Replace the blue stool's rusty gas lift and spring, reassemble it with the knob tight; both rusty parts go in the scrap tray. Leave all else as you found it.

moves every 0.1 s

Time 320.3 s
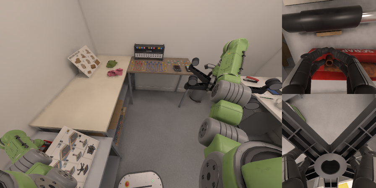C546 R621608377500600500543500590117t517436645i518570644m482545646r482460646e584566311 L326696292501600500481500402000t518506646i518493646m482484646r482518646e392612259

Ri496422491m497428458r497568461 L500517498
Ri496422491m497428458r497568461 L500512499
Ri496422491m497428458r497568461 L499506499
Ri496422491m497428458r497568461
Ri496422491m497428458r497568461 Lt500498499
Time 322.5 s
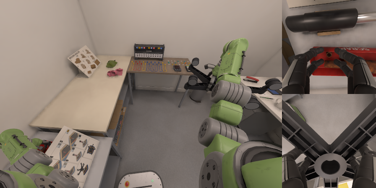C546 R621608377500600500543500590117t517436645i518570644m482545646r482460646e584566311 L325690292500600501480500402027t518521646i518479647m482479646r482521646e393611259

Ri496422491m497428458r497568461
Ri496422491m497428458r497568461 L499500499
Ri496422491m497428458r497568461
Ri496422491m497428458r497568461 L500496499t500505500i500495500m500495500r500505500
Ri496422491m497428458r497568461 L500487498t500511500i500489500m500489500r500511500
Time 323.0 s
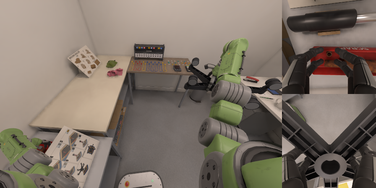C546 R621608376500600500543500590117t517436645i518570644m482545646r482460646e584566311 L326689292500600500480500402032t518524646i518476647m482476646r482524646e393610259

Ri496422491m497428458r497568461 L500475498t500515500i500484500m500485500r500515500
Ri496422491m497428458r497568461 L499463498t500515500i500484500m500484500r500516500
Ri496422491m497428458r497568461 L499459498
Ri496422491m497428458r497568461 L499466499
Ri496422491m497428458r497568461 L500478499
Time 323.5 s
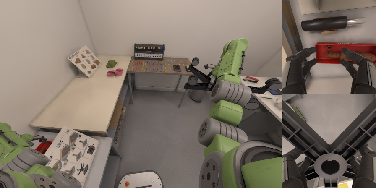C546 R621608377500600500543500590117t517436645i518570644m482545646r482460646e584566311 L325672292500600501480501402066t518541646i518459647m482459646r482541647e394604258

Ri496422491m497428458r497568461 L499490499
Ri496422491m497428458r497568461
Ri496422491m497428458r497568461 L499500498
Ri496422491m497428458r497568461
Ri496422491m497428458r497568461
Ri496422491m497428458r497568461
Ri496422491m497428458r497568461
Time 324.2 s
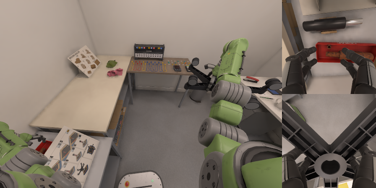C546 R621608377500600500543500590117t517436645i518570644m482545646r482460646e584566311 L325670292500600500480500402067t518541646i518459647m482458646r482541646e394603258

R498491497i496422491m497428458r497568461 L499498499
R498486497i496422491m497428458r497568461e499488501 L499492499e501494501
R498478498i496422491m497428458r497568461e500481502 L499484498e500488501
R499473498i496422491m497428458r497568461e500476503 L499479498e500483501
R499473497i496422491m497428458r497568461e500477502 L500480498e500481501
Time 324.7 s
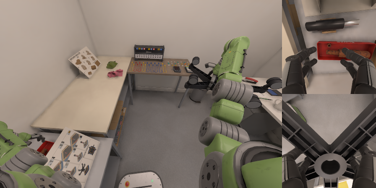C546 R621606377500600500543500590117t517436645i518570644m482545646r482460646e584566311 L325668292500600500480500402067t518541646i518459647m482458646r482541646e395604258

R499475497i496422491m497428458r497568461e500478502 L500481498e500480501
R498477497i496422491m497428458r497568461e500479502 L499481498e499480501
R498475498i496422491m497428458r497568461e500477502 L499480499e499480501
R498475497i496422491m497428458r497568461e500478502 L499481499e500481501
R498476497i496422491m497428458r497568461e500479502 L499483498e500482501
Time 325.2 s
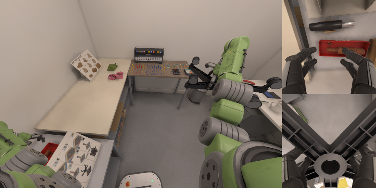C546 R621606376500600500543500590117t517436645i518570644m482545646r482460646e584565311 L326668292500600500480500402067t518541646i518459647m482458646r482541646e395603258

R498478497i496422491m497428458r497568461e500480502 L499483498e499483501
R499478497i496422491m497428458r497568461e500480502 L499483498e500483501
R499478497i496422491m497428458r497568461e500480502 L499484498e500483501
R498477497i496422491m497428458r497568461e500480502 L499484498e500483501
R498478497i496422491m497428458r497568461e500480502 L499484498e500483501
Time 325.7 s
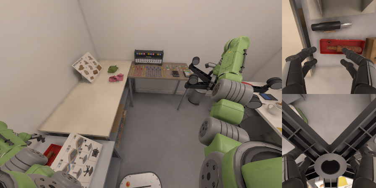C546 R621606376500600500543500590117t517436645i518570644m482545646r482460646e584564311 L325668292500600500480500402067t518541646i518459647m482458646r482541646e394603258

R498478498i496422491m497428458r497568461e500480502 L499483498e500483501
R498478497i496422491m497428458r497568461e500481502 L499484498e500483501
R498479497i496422491m497428458r497568461e500482502 L500486498e500484501
R499485497i496422491m497428458r497568461e499486501 L499491498e500487501
Ri496422491m497428458r497568461e499492502 Le500493501
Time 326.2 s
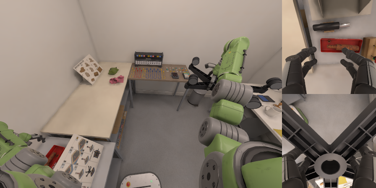C546 R621606376500600500543500590117t517436645i518570644m482546646r482460646e584565311 L326669292500600500480500402067t518541646i518459647m482458646r482541646e395603258

R498495497i496422491m497428458r497568461
Ri496422491m497428458r497568461
Ri496422491m497428458r497568461
Ri496422491m497428458r497568461
Ri496422491m497428458r497568461 L502503498500495500500
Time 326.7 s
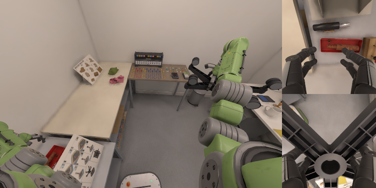C546 R621607376500600500543500590117t517436645i518570644m482545646r482460646e584565311 L325669292500600500481500402067t518541646i518459647m482458646r482541646e394602258

Ri496422491m497428458r497568461 L506510498500487500500
Ri496422491m497428458r497568461 L512520497500475500500
Ri496422491m497428458r497568461 L517529497500463500500
Ri496422491m497428458r497568461 L521536497500455500500
Ri496422491m497428458r497568461 L523540497501451500500
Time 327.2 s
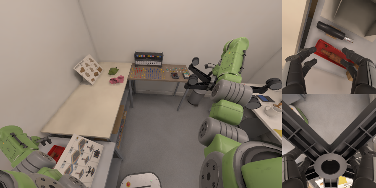C546 R621607376500600500543500590117t517436645i518570644m482545646r482460646e584565311 L334683292500600500540500408067t518541646i518459647m482458646r482541646e400607256

Ri496422491m497428458r497568461 L524543497501449500500
Ri496422491m497428458r497568461 L524544496500448500500
Ri496422491m497428458r497568461 L523545496500450500500
Ri496422491m497428458r497568461 L521545497500453500500
Ri495422491m497428458r497568461 L517540497500462500500
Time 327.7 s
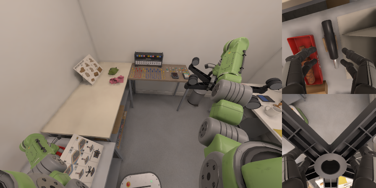C546 R621607376500600500543500590117t517436645i518570644m482545646r482460646e584565311 L346707291500600499596500474067t518541646i518459647m482458646r482541646e408615255

Ri495422491m497428458r497568461 L511531497501474500500
Ri495422491m497428458r497568461 L505520498501486500500
Ri495422491m497428458r497568461
Ri495422491m497428458r497568461
Ri495422491m497428458r497568461 L499499498
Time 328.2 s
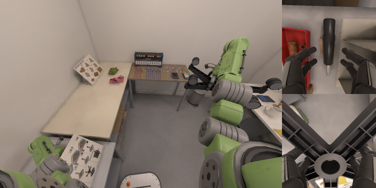C546 R621607376500600500543500590117t517436645i518570644m482545646r482460646e584565311 L348714291500600500600500491067t518541646i518459647m482458646r482541646e409618255

Ri495422491m497428458r497568461
Ri495422491m497428458r497568461 L499505498500500500500
Ri495422491m497428458r497568461 L499513497
Ri495422491m497428458r497568461 L498521496
Ri495422491m497428458r497568461 L498528495
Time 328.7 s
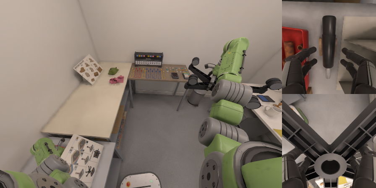C546 R621607376500600500543500590117t517436645i518570644m482545646r482460646e584565311 L348720290500600500600500491067t518541646i518459647m482458646r482541646e407620256

Ri495422491m497428458r497568461 L498530495
Ri495422491m497428458r497568461 L498527496
Ri495422491m497428458r497568461 L499521498
Ri495422491m497428458r497568461 L499516498
Ri495422491m497428458r497568461 L499509499
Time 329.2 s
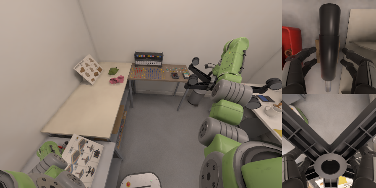C546 R621607376500600500543500590117t517436645i518570644m482545646r482460646e584565311 L348732289500600500600500491067t518541646i518459647m482458646r482541646e402623258

Ri495422491m497428458r497568461 L499503499
Ri495422491m497428458r497568461
Ri495422491m497428458r497568461
Ri495422491m497428458r497568461
Ri495422491m497428458r497568461 Lt500495500i500505500m500505500r500495500
Ri495422491m497428458r497568461
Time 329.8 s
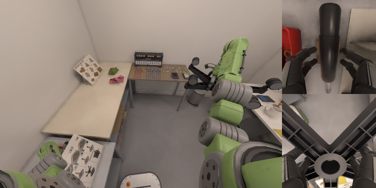C546 R621607376500600500543500590117t517436645i518570644m482545646r482460646e584565311 L348732289500600500600500491062t518539646i518461647m482460646r482539646e402624258

Ri495422491m497428458r497568461 Lt500495500i500505500m500505500r500495500
Ri495422491m497428458r497568461 Lt500495500i500505500m500505500r500495500
Ri495422491m497428458r497568461 L500500498t500495500i500505500m500505500r500495500
Ri495422491m497428458r497568461 Lt500496500i500505500m500505500r500495500
Ri495422491m497428458r497568461 Lt500496500i500505500m500505500r500495500
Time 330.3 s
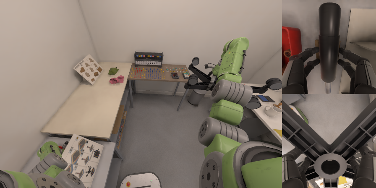C546 R621607376500600500543500590117t517436645i518570644m482545646r482460646e584565311 L348732289500600500600500491049t518532646i518467647m482467646r482533647e402624258

Ri495423491m497428458r497568461 Lt500496500i500505500m500505500r500495500
Ri495423491m497428458r497568461 Lt500501500i500501500m500500501r500499500
Ri495423491m497428458r497568461 Lt500481494i500529490m500528491r500472491
Ri495423491m497428458r497568461 Lt500462482i500553470m500553471r500448471
Ri495423491m497428458r497568461 Lt500450469i500564449m500563449r500437450
Ri495423491m497428458r497568461 Li500563450m500562450
Ri495423491m497428458r497568461 Lt501453471r500439452
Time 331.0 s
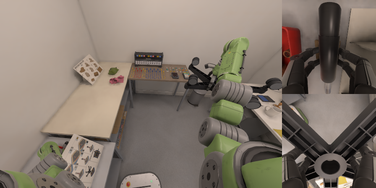C546 R621607376500600500543500590117t517436645i518570644m482545646r482460646e584565311 L348733289500600500600500491042t518528645i518470646m482470646r482528645e402624258

Ri495423491m497428458r497568461 L499495499r500439453
Ri495423491m497428458r497568461 L499489499e507503497
Ri495423491m497428458r497568461 L498481500e513506494
Ri495423491m497428458r497568461 L497474500e514505493
Ri495423491m497428458r497568461 L494464501500502500500e509500496
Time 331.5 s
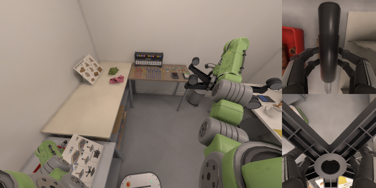C546 R621607376500600500543500590117t517436645i518570644m482545646r482460646e585565310 L348727289500600500600500491042t519528645i518470646m482470646r482528645e407626255

Ri495423491m497428458r497568461 L490457504500504500500
Ri495423491m497428458r497568461 L485450510500506500500
Ri495423491m497428458r497568461 L484445514500507500500
Ri495423491m497428458r497568461 L484440519500508500500
Ri495423491m497428458r497568461 L489439523501509499500
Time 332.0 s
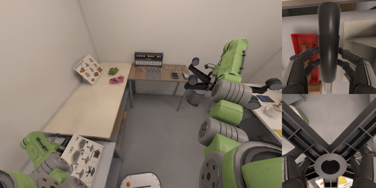C546 R621607376500600500543500590117t517436645i518570644m482545646r482460646e584566311 L342702295499600500598501481042t519528645i518470646m482471646r482528645e407619257

Ri495423491m497428458r497568461 L496441528502509499500
Ri495423491m497428458r497568461 L504445533504509499500
Ri495423491m497428458r497568461 L513451538507510498500
Ri495423491m497428458r497568461 L520456541509510496500
Ri495423491m497428458r497568461 L527462541510509495500
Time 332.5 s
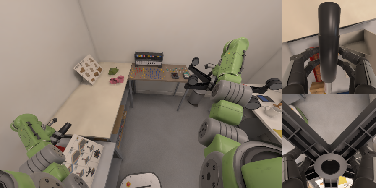C546 R621607376500600500543500590117t517436645i518570644m482545646r482460646e584566310 L346676314503600508593501464042t519528645i518470646m482471646r482528645e406608262

Ri495423491m497428458r497568461 L531466542511508495500
Ri495423491m497428458r497568461 L537470540512508494500
Ri495423491m497428458r497568461 L540472539512508493500
Ri495423491m497428458r497568461 L543475537512507493500
Ri495423491m497428458r497568461 L545476536512506493500
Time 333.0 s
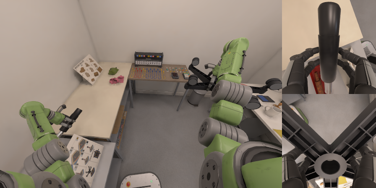C546 R621607376500600500543500590117t517436645i518570644m482545646r482460646e584566310 L366661336514595527587500451041t519528645i518470646m482470646r482528645e413604265

Ri495423491m497428458r497568461 L548478534512506492500
Ri495423491m497428458r497568461 L549479532512506492500
Ri495423491m497428458r497568461 L550480530512506492500
Ri495423491m497428458r497568461 L551481528512505492500
Ri495423491m497428458r497568461 L552482526512505491500
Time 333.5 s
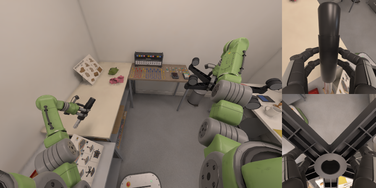C546 R621607376500600500543500590117t517436645i518570644m482545646r482460646e584566310 L392652354530585543582500443041t519528645i518470646m482470646r482528645e421604265

Ri495423491m497428458r497568461 L553482525512504491500
Ri495423491m497428458r497568461 L554483524512504491500
Ri495423491m497428458r497568461 L555483523511504491500
Ri495423491m497428458r497568461 L556484521511504490500
Ri495423491m497428458r497568461 L556484520511504490500
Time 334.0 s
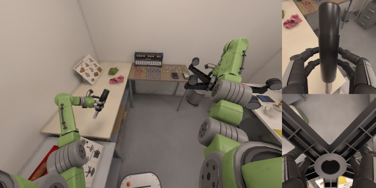C546 R621607376500600500543500590117t517436645i518570644m482545646r482460646e584566310 L422644368545570555577500437041t519528645i518470646m482470646r482528645e430606264

Ri495423491m497428458r497568461 L557485519511503490500
Ri495423491m497428458r497568461 L557485518512503490500
Ri495423491m497428458r497568461 L557486516512503490500
Ri495423491m497428458r497568461 L557486515511502490500
Ri495423491m497428458r497568461 L558487514511502489500t499454472i501563450m501562450r501439453
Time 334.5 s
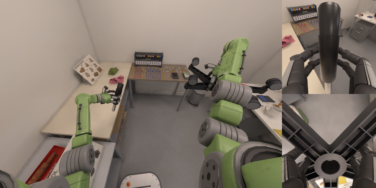C546 R621607376500600500543500590117t517436645i518570644m482545646r482460646e584566310 L453637378558550564574500432041t519528645i518470646m482471646r482528645e438611263

Ri495423491m497428458r497568461 L559488513511502489500
Ri495423491m497428458r497568461 L559489512511501489500
Ri495423491m497428458r497568461 L560489512512501489500
Ri495423491m497428458r497568461 L560491510512501489500
Ri495423491m497428458r497568461 L560492510511500489500
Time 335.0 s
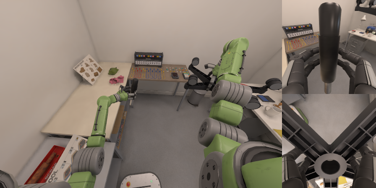C546 R621607376500600500543500590117t517436645i518570644m482545646r482460646e583566310 L485633386568526569571500430041t518528645i518470646m482470646r482528645e445617264

Ri495423491m497428458r497568461 L558493509511500489500
Ri495423491m497428458r497568461 L555495508511500490500
Ri495423491m497428458r497568461 L546497506509499491500
Ri495423491m497428458r497568461 L533498504506499493500
Ri495423491m497428458r497568461 L518498501504499496500
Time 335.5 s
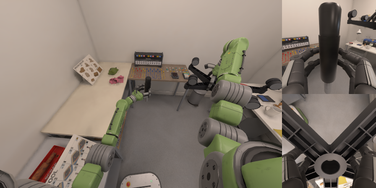C546 R620608376500600500543500590117t517436645i518570644m482545646r482460646e583566310 L512632391570503571572499430042t518528644i518471646m482471646r482528645e453624269

Ri495423491m497428458r497568461 L506497499
Ri495423491m497428458r497568461 Le502504504
Ri495423491m497428458r497568461
Ri495423491m497428458r497568461
Ri495423491m497428458r497568461
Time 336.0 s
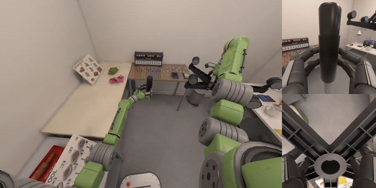C546 R620606376500600500543500590117t517436645i518570644m482545646r482460646e583564310 L514630392569501572572500431042t518528644i518471646m482471646r482528645e454624270

Ri495423491m497428458r497568461
Ri495423491m497428458r497568461
Ri495423491m497428458r497568461 B495501505
Ri495423491m497428458r497568461 L498497497 B485502513
Ri495423491m497428458r497568461 B474502524
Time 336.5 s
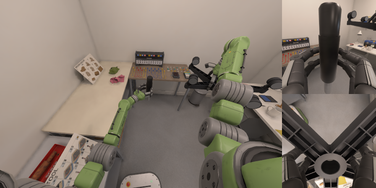C546 R620607375500600500543500590117t517436645i518570644m482546646r482460646e582564308 L514631391569502572572499431042t518528644i518471646m482471646r482528645e453624268

Ri495423491m497428458r496568461 B464503533
Ri495423491m497428458r496568461 B455504541
Ri495423491m497428458r496568461 B447504548
Ri495423491m497428458r496568461 B440504554
Ri495423491m497428458r496568461 B435504559
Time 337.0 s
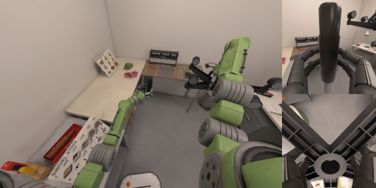C546 R621606375500600500543500590117t517436645i518570644m482545646r482460646e584564309 L514630391569501572572499431041t518528644i518471646m482471646r482528645e455624269

Ri495423491m497428458r496568461 B432504562
Ri495423491m497428458r496568461 Lt501454473i501563451r501439453 B431504564
Ri495423491m497428458r496568461 B431504564
Ri495423491m497428458r496568461 B433504562
Ri495423491m497428458r496568461 B436504559
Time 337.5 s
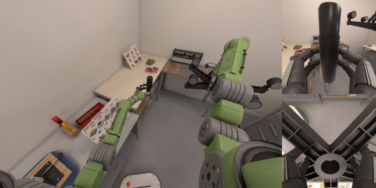C546 R621606376500600500543500590117t517436645i518570644m482545646r482460646e584565310 L514631392570501572572499430042t519528644i518470646m482471646r482528645e455624270

Ri495423491m497428458r496568461 B441504554
Rt503562492i495423491m497428458r496568461 B447503548
Ri495423491m497428458r496568461 B456503541
Ri495423491m497428458r496568461 B465503533
Ri495423491m497428458r496568461 B475503524
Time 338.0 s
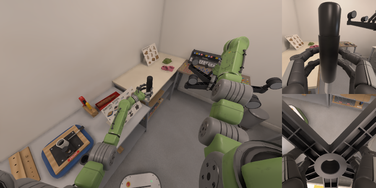C546 R621606377500600500543500590118t517436645i518570644m482545646r482460646e584565312 L514630393569501572572500431042t519528644i518470646m482471646r482528645e455624272

Ri495423491m497428458r496568461 B486501513
Ri495423491m497428458r496568461 B495502506
Ri495423491m497428458r496568461 B498508508
Ri495423491m497428458r496568461 B497518517
Ri495423491m497428458r496568461 B495528527
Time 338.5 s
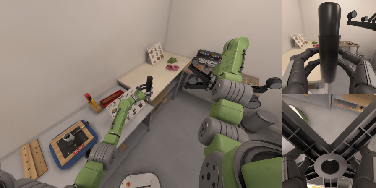C546 R619608376499600500543500590118t517436645i518570644m482545646r482460646e580565309 L513631392569502572572500431042t519528644i518470646m482471646r482528645e451624269

Ri495423491m497428458r496568461 B492538537
Ri495423491m497428458r496568461 B489547546
Ri495423491m497428458r496568461 B487555553
Ri495423491m497428458r496568461 B486560558
Ri495423491m497428458r497568461 B485564563
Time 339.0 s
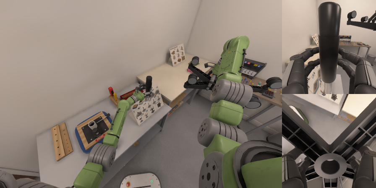C546 R619606376500600500543500590118t517436645i518570644m482545646r482460646e577564310 L513630391569501572572499431042t519528644i518470646m482471646r482528645e449624267

Ri495423491m497428458r497568461 B484566565
Ri495423491m497428458r497568461 B483567566
Ri495423491m497428458r497568461 B483566566
Ri495423491m497428458r497568461 B484564564
Ri495423491m497428458r497568461 B486560559
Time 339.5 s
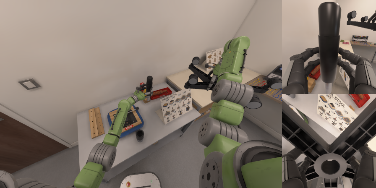C546 R620606376500600500543500590118t517436645i518570644m482545646r482460646e584564309 L514631391569501572572499431042t519528644i518470646m482471646r482528645e454624269

Ri495423491m497428458r497568461 B488555553
Rt502562492i495423491m497428458r497568461 Lt500454474i501563451m501562449r501439453 B490547546
Ri495423491m497428458r497568461 B492538538
Ri495423491m497428458r497568461 B494528528
Ri495423491m497428458r497568461 B496519518
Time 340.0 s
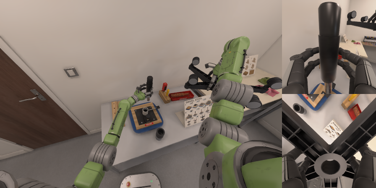C546 R621606376501600500543500590117t517436645i518570644m482545646r482460646e586565310 L515631392570501572572499430042t519528644i518470646m482471646r482528645e457624270

Ri495423491m497428458r497568461 B498509508
Ri495423491m497428458r497568461
Ri495423491m497428458r497568461
R501496497499500499500i495423491m497428458r497568461
Ri495423491m497428458r497568461
